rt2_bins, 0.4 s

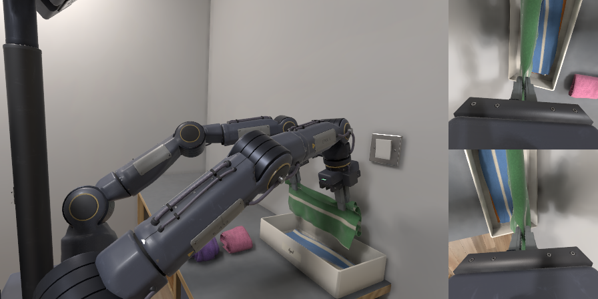R 713 -91 981, 33 0 -94, 94 0 33, 7. L 715 107 982, 33 0 -95, -95 0 -33, 5. Base. Camera 79 -566 1231, 45 88 -14, 89 -45 4

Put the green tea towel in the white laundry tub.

0 154 131 110 129 110 128 243 153 131 110 128 107 127 255 128 128 128
